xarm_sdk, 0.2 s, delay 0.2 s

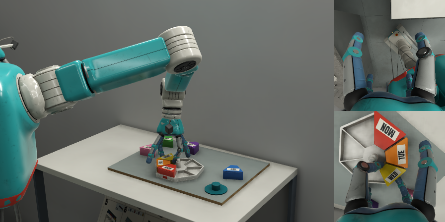R 271 -567 39, -17 10 -98, 81 58 -8, 38, tips 0 -25 123, 80 0 120, 0 26 123, -80 0 120. L 351 -52 282, 0 0 -100, 0 -100 0, 126, tips 0 73 123, 73 0 123, 0 -73 123, -73 0 123. Base. Camera -1050 -451 621, 95 -8 -31, -9 -100 -3
right.set_servo_cartesian([270.6, -567.0, 38.6, -175.2, -10.3, 124.8])
right.set_gripper_position(256)
right.move_thumb(0.0, -25.2, 122.6)
right.move_index(79.5, 0.0, 120.2)
right.move_middle(0.0, 26.2, 122.8)
right.move_ring(-80.2, 0.0, 119.7)
left.set_servo_cartesian([351.0, -51.6, 281.8, -179.7, 0.1, 0.2])
left.set_gripper_position(850)
left.move_thumb(0.0, 72.7, 123.1)
left.move_index(72.8, 0.0, 123.1)
left.move_middle(0.0, -72.8, 123.1)
left.move_ring(-72.8, 0.0, 123.1)
base.move(0.0, 0.0, 0.0)

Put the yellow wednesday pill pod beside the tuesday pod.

right.set_servo_cartesian([270.4, -567.2, 38.6, -175.2, -10.3, 124.8])
right.set_gripper_position(306)
right.move_thumb(0.0, -29.1, 122.9)
right.move_index(81.0, 0.0, 119.2)
right.move_middle(0.0, 30.1, 123.2)
right.move_ring(-82.0, 0.0, 118.8)
left.set_servo_cartesian([350.9, -51.8, 281.8, -179.7, 0.1, 0.2])
base.move(-0.1, 0.0, 0.0)
